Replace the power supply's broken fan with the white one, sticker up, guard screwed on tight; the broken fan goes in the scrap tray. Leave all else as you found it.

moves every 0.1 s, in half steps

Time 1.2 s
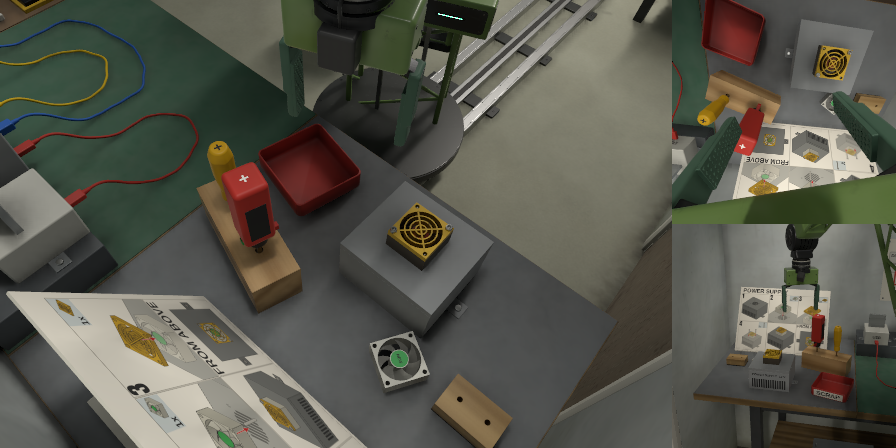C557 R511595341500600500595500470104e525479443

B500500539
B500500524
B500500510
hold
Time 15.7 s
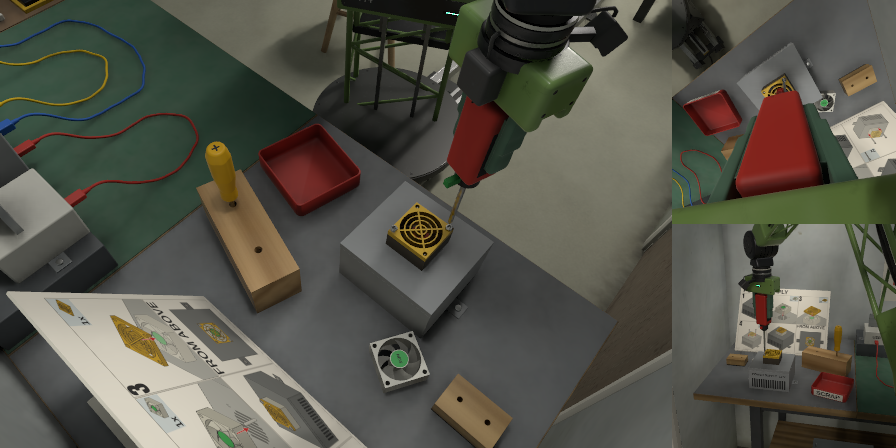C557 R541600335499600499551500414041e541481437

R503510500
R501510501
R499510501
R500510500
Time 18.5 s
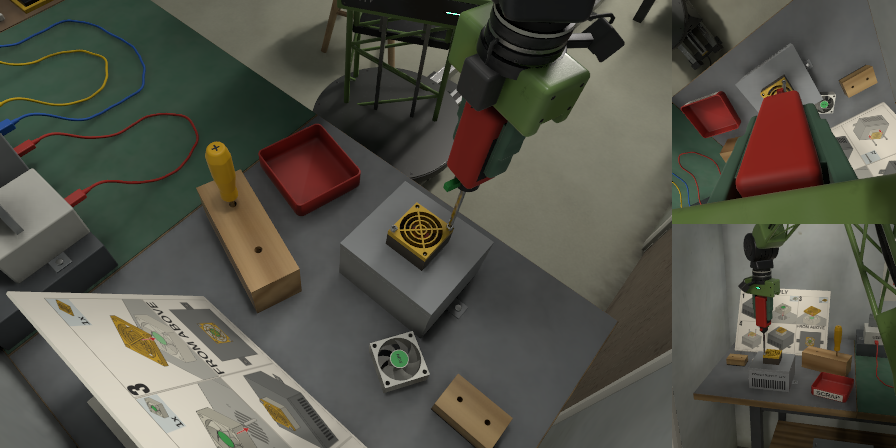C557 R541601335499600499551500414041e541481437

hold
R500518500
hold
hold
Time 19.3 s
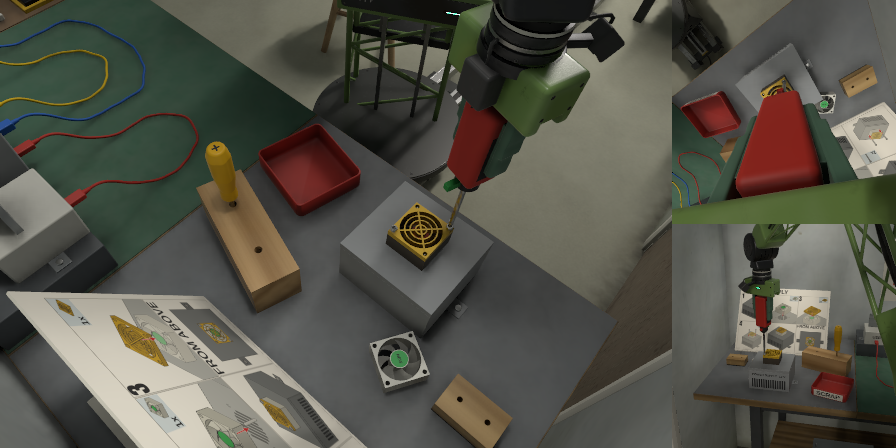C557 R541601335499600499551500414041e541481437

R500498500
R500484500
R494470500
R480468500
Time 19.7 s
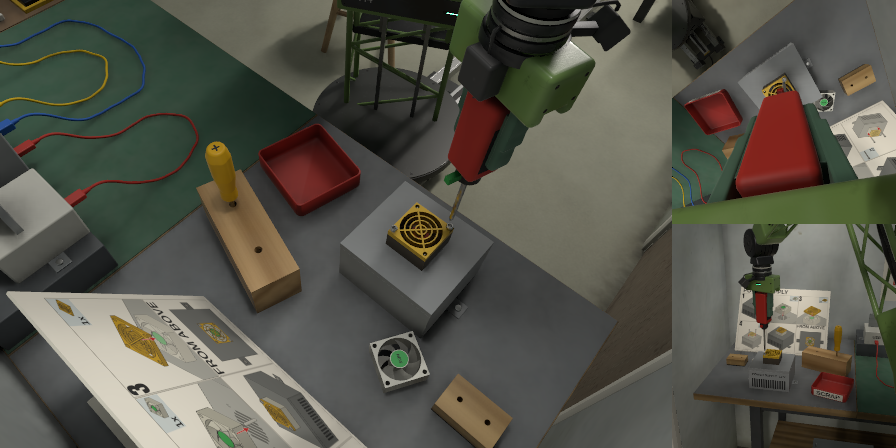C557 R540597335499600499551500414041e541481438

R462474498
R439482498
R419486498
R408494495
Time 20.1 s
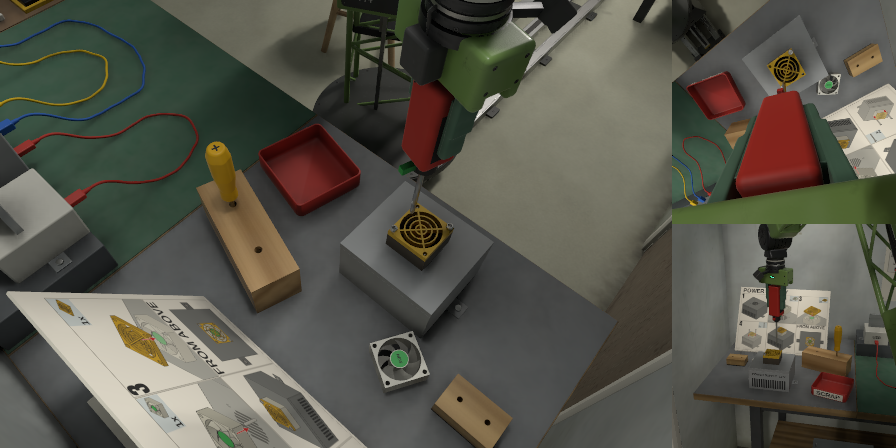C557 R525594335499600499551500414041e535480439

R402500495
R400508495
R401512497
R401520497
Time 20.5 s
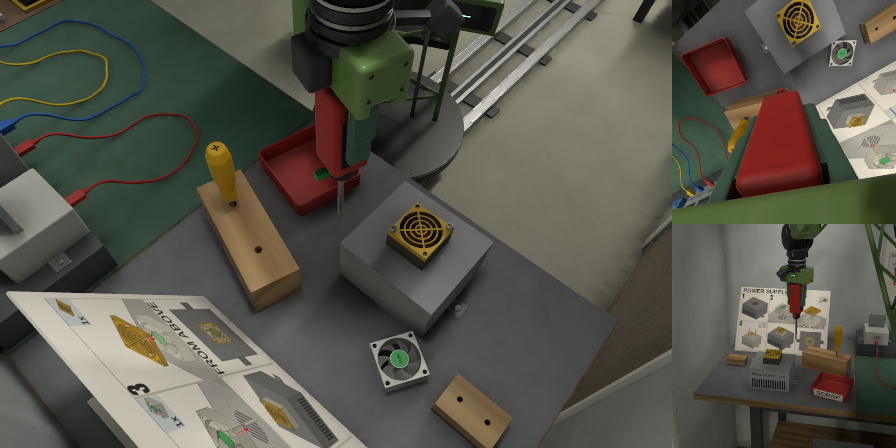C557 R503596334499600499551500414041e525482437

R404526497499500501500
R410534497
R418540497
R435544497
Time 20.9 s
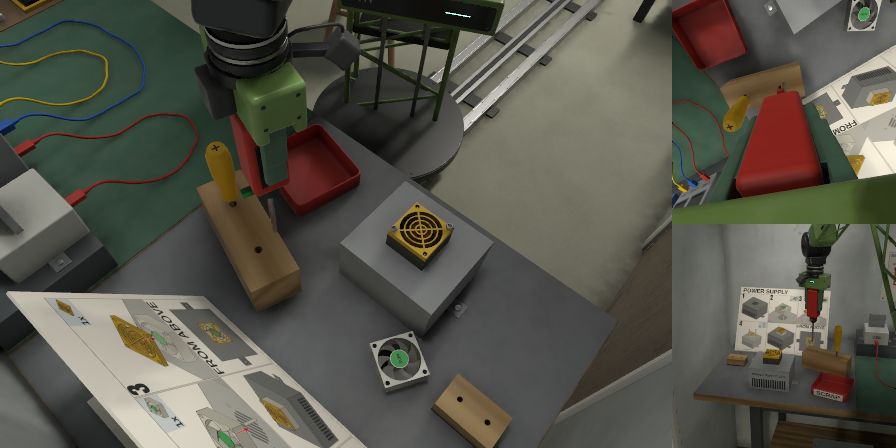C557 R484604333499600499551500414041e514487432

R453542498
R476532501
R490522501
R499508501
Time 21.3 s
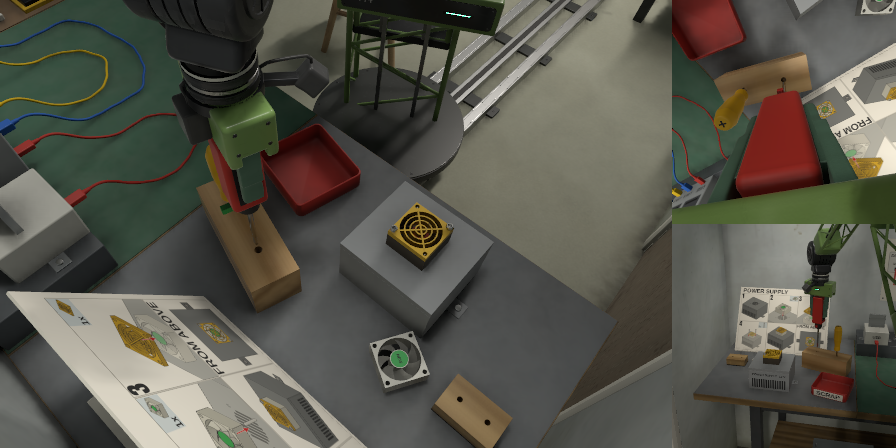C557 R479611333499600499551500414041e510490429

R500500500
hold
hold
R501504501
R501510501
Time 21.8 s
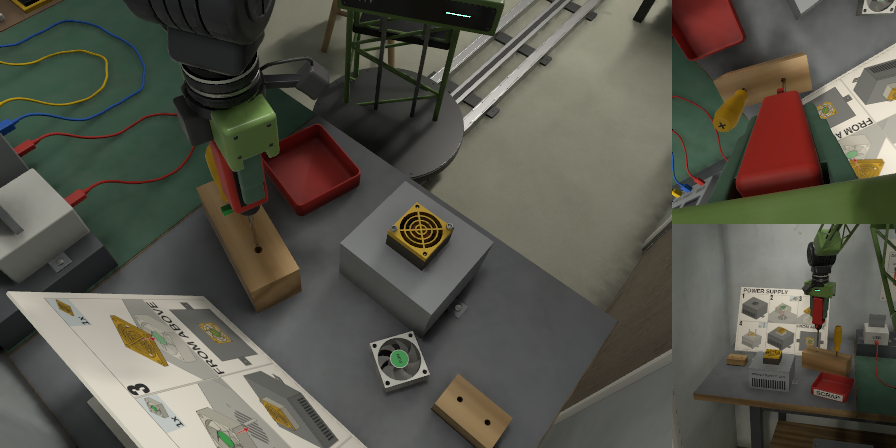C557 R479612333498600499551500414041e510490429

R500516500
R500518500
R500522500
R501528501
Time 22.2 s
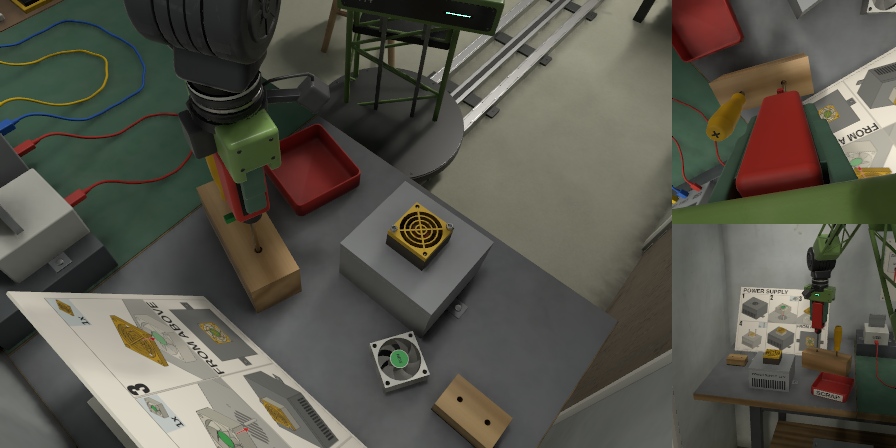C557 R479617333498600499551500414041e510491427

R500542500
R500550500
R500548500
R501538501
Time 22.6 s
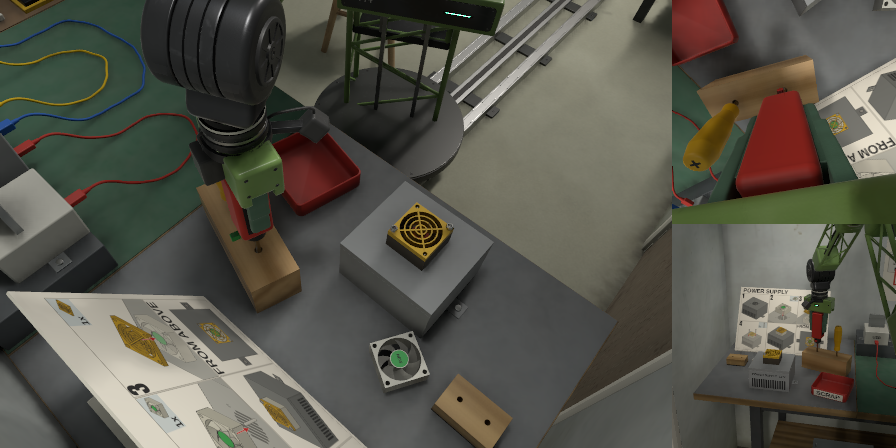C557 R479627333499600499551500414041e508495423

R500524500
R500512500
R500504500
R500502500500500500534
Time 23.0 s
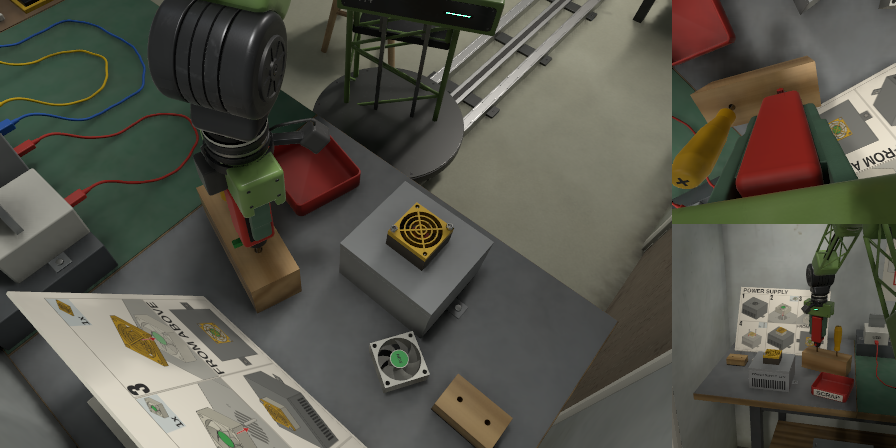C557 R479630333498600499551500414041e508497421

R500500500
hold
hold
hold
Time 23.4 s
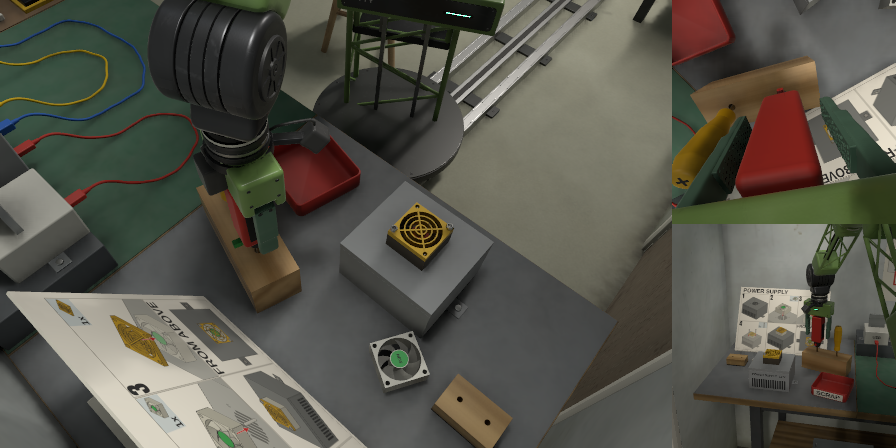C557 R479630333498600499551500414075e508497421

hold
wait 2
R489500494
R477500489500500497500
R466502480504500493500
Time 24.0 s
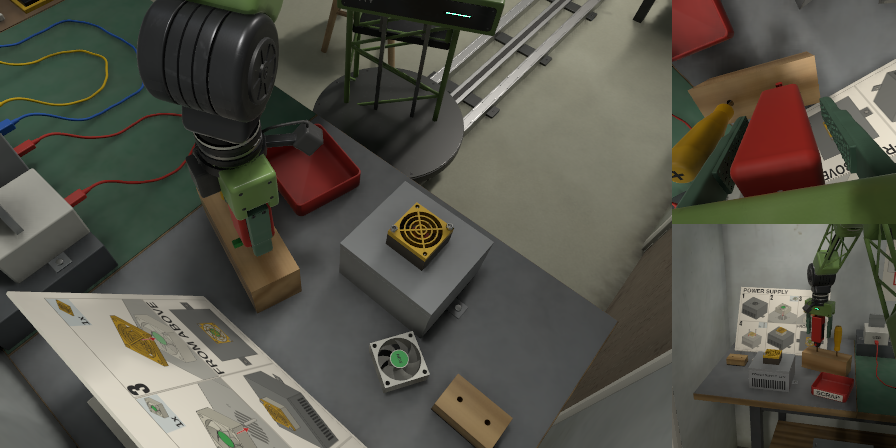C557 R477630332499600499551499414075e506498420

R462500473509500486500
R472504466511500480500
R487506462513500479500
R500522452510500482500
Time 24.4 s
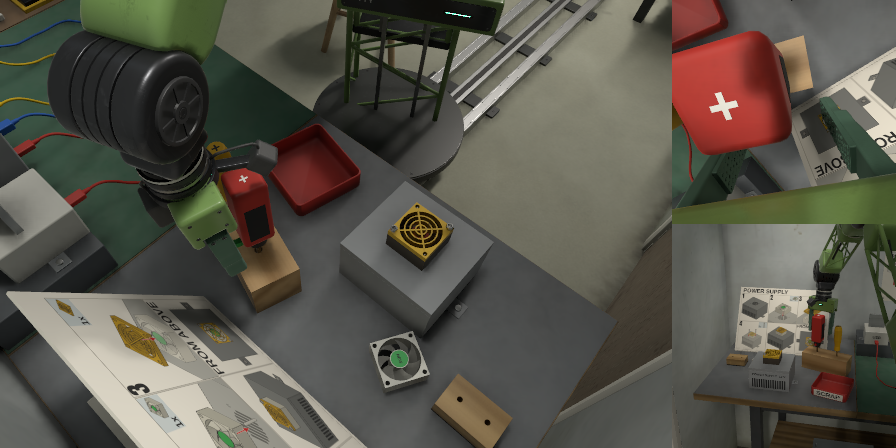C557 R471631324512599507551500414075e498507412

R506538449507500487500
R513544468504500493500
R521540490
R521522504
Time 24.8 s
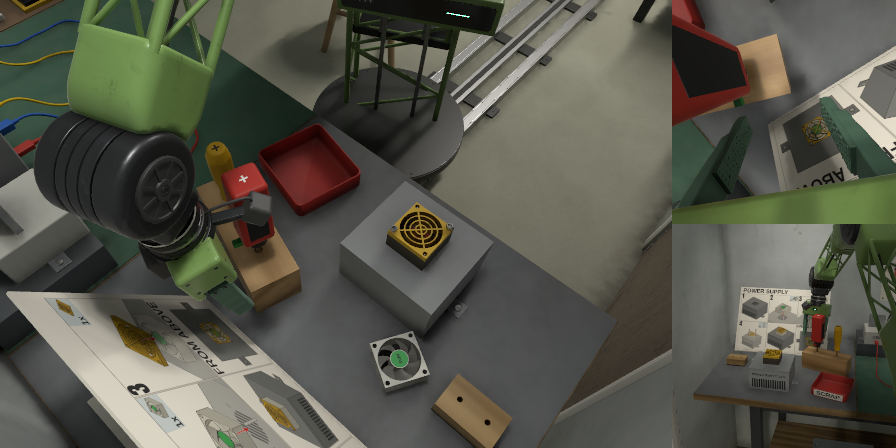C557 R474639317518598511551500414075e496517403

R520508509
R517500509
R514498509
R510500507
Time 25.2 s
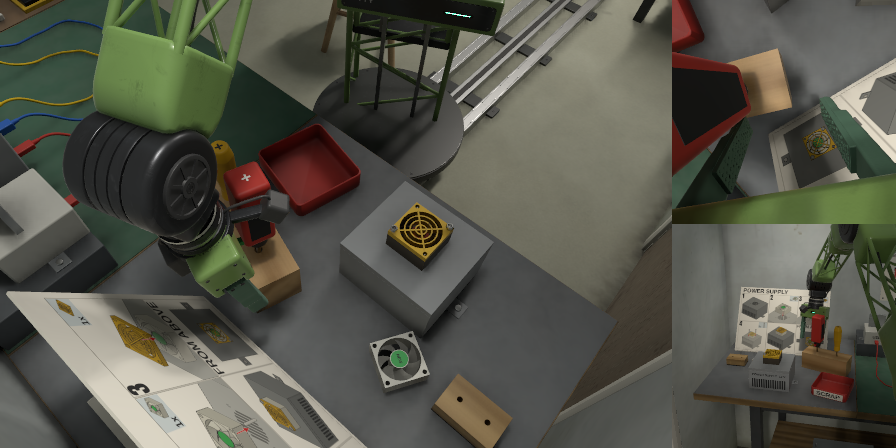C557 R477641319518598511551500414075e498515404

hold
hold
hold
R493496496
